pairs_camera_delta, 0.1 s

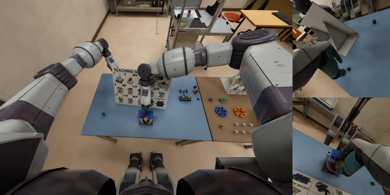R 1 69 682, -1 58 81, -14 80 -58, 29, tips 21 34 154, 34 83 155, 9 82 155. L -277 -210 900, 1 50 87, -73 -59 35, 15, tips 21 -33 153, 23 -83 155, 9 -54 93. Base. Head 0 60. Camera 748, 0 -50 -87

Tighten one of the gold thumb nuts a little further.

R: position x=+0 y=+0 z=+0 grip=-1 thumb thumb_x=+0 thumb_y=+0 thumb_z=+0 index index_x=+0 index_y=+1 index_z=+0 middle middle_x=+0 middle_y=+0 middle_z=+0 | L: position x=+0 y=+0 z=+0 grip=-1 thumb thumb_x=+0 thumb_y=+0 thumb_z=+0 index index_x=+0 index_y=+1 index_z=+0 middle middle_x=+0 middle_y=+0 middle_z=+0 | base forward=+0 left=+0 turn_left=+0.0
